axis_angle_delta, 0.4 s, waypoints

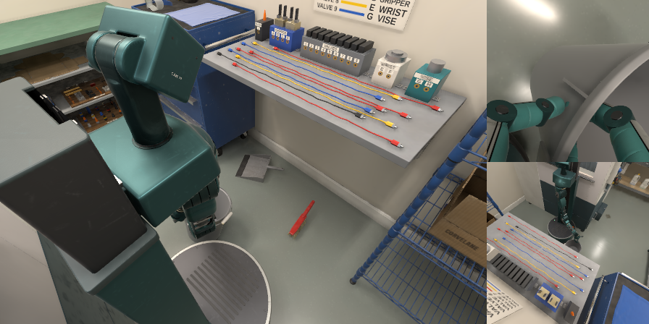R 192 377 269, 24 25 -94, 96 -18 20, 0, tips 0 -12 149, 5 3 151, -5 3 152. Base. Camera -110 -341 1391, 51 47 -72, 65 -76 -3

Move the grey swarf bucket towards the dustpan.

position: 0.0 0.0 0.1; rotation: -0.33 -0.94 0.01 0.8; gripper: 3.3; thumb: 0.0 2.2 -1.4; index: -3.3 -1.9 -3.2; middle: 3.3 -2.0 -3.3
base: 4.1 0.4 11.6
